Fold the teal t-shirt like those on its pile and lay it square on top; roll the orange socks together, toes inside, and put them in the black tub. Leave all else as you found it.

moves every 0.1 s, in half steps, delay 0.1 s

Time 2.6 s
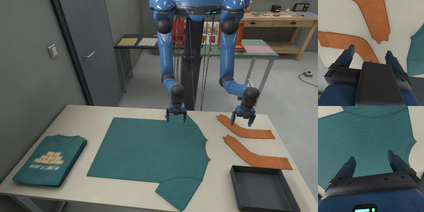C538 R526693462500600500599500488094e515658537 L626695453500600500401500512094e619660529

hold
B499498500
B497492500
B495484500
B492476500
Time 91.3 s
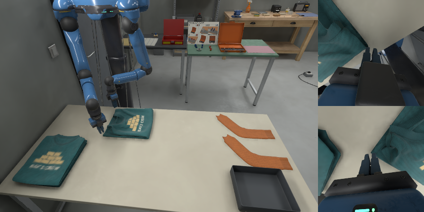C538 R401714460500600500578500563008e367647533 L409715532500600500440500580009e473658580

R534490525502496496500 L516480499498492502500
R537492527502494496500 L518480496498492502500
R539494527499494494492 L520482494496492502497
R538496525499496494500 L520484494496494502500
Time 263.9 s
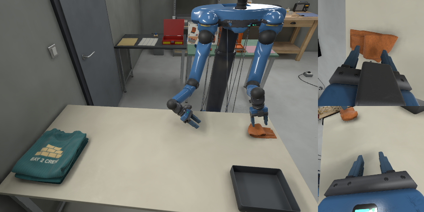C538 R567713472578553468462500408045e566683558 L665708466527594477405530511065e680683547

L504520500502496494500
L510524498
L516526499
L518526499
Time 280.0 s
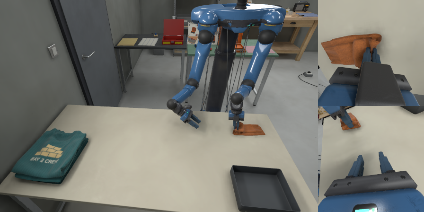C538 R567713473578553468462500408045e566683558 L632722471515597481409521536008e669680546

L512484499503496520500
L514482499503496520500
L514480499501496522500
L516480499501494522500
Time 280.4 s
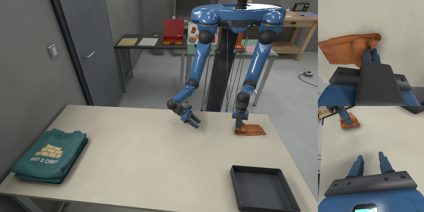C538 R567713472578553468462500408045e566683558 L635719471502599483406508534007e674682547

L520482499503494522500
L522480499505494524500
L524480499505494526500
L526484501503494526500
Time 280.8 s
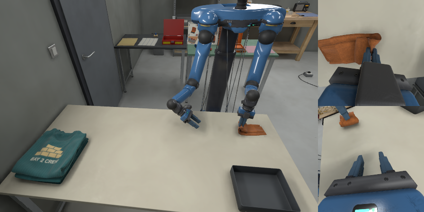C538 R567713472578553468462500408045e566683558 L639715471486598485405491529007e679684548

L526488501503494524500
L526490499505494524500
L526494499505494524500
L526496499505494522500
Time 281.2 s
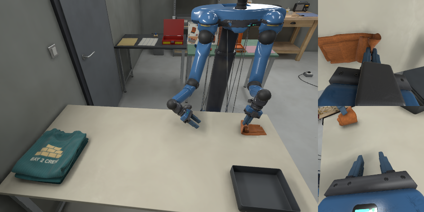C538 R567713472578553468462500408045e566683558 L645712471468594487407472524007e685685549

L526498501505494520500
L524498501505496520500
L522498501505496518500
L520500499503496516500
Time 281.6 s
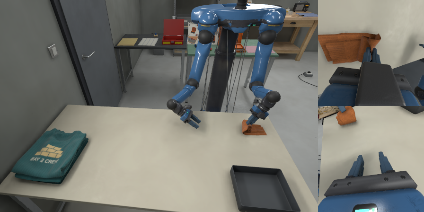C538 R567713472578553468462500408045e566683558 L650711470454588489412456519007e690686551

L512500499502498510500
hold
hold
L500500500
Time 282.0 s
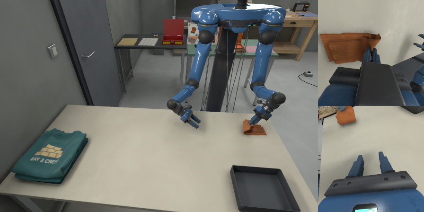C538 R567713472578553468462500408045e566683558 L653711470447584490415449517007e692686552

hold
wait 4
L506498500500500504500
L514500501500500508500
L518502501503500512500
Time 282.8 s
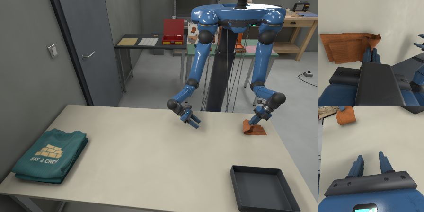C538 R567713472578553468462500408045e566683558 L653711470447584490416449517007e692686552

L520502501503500514500
L522502499503500514500
L524504499505502514500
L524504499505502516500
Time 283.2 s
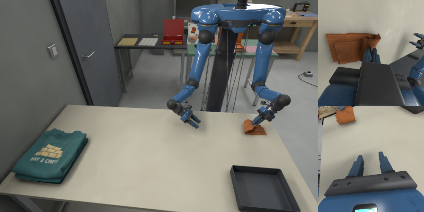C538 R567713472578553468462500408045e566683558 L658712470439579492421440516007e695687552

L524506499505500516500
L526508499505500516500
L526510499503502516500
L522512499503502514500
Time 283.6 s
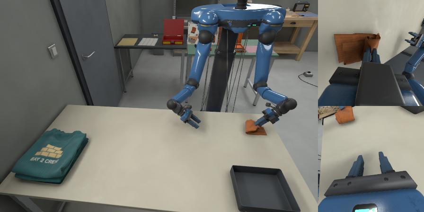C538 R567713472578553468462500408045e566683558 L663713470430571495429431514007e698686551

L520512499505502512500
L518512501505502512500
L516514501505502512500
L514514499502500510500
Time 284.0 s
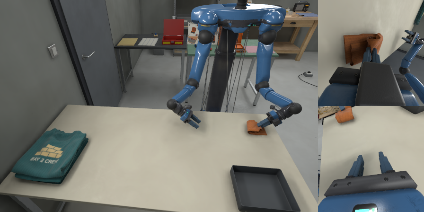C538 R567713472578553468462500408045e566683558 L668716470423563498437423513007e700685549

L510512500502500508500
hold
L502502500500500502500
hold
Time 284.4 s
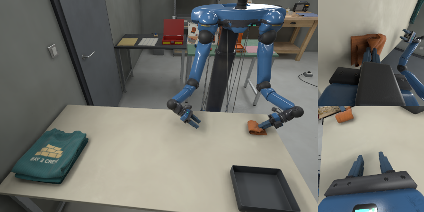C538 R567713472578553468462500408045e566683558 L670718470419559500442420512007e702685548

hold
L500498502502502500505
L498498502502502500515
L498498500
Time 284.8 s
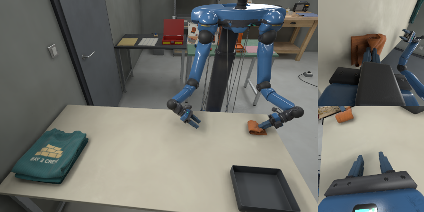C538 R567713472578553468462500408045e566683558 L670718470419558500442419512007e702685548

L496494500500500500525
L498490502
L500488502500500500523
L504486500500500496500
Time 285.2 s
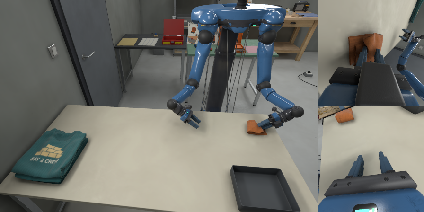C538 R567713472578553468462500408045e566683558 L669717470419558501442419512032e702685548

L506484498498500494512
L506482498498500490500
L504484500497500486510
L500486500495502482500
